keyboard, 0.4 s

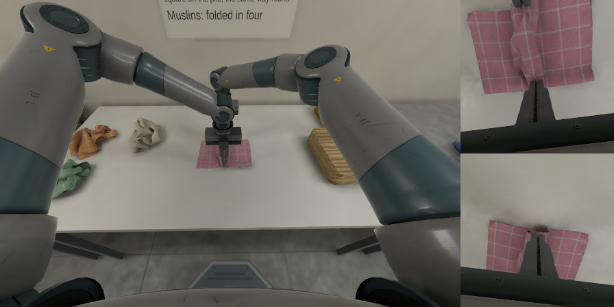R -31 515 577, 0 100 -3, 100 0 3, 2. L -25 530 430, 0 100 5, 100 0 3, 2. Base. Head 0 49. Camera 575, 0 75 66, 100 0 0

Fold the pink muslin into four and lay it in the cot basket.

R> f14 x2 L> f19 x2
